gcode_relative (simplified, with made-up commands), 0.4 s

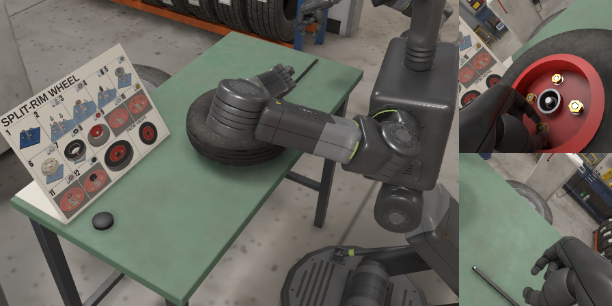R 370 -418 168, 0 1 -100, 100 0 0, 10, tips 15 29 124, 15 64 125, 7 43 74, -10 41 66, -21 39 60. L 425 29 81, 0 0 -100, -99 16 0, 8, tips 18 -31 125, 15 -62 125, 7 -45 62, -10 -43 56, -22 -42 51. Base. Camera 42 1039 940, 29 -69 -66, -92 -39 0

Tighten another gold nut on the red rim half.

T1 G91 G1 X0.7 Y-0.1 Z-0.3
T2 G91 G1 X0.6 Y-0.2 Z-0.1 A0.0 B0.0 C0.0 S11.0
T2 M100 (thumb) 0.4 2.2 -0.6
